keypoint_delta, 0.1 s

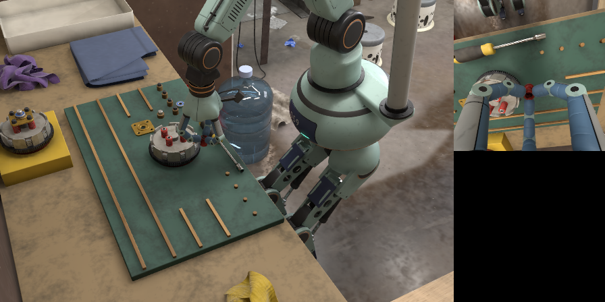R -55 818 947, 0 100 0, -25 0 -97, 13, tips 0 -15 132, 13 7 132, -13 7 131. Base. Camera 940, 0 67 74, 100 0 0

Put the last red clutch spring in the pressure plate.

R468499542495500487500500513t500503498i496498497m503498498 B500500500
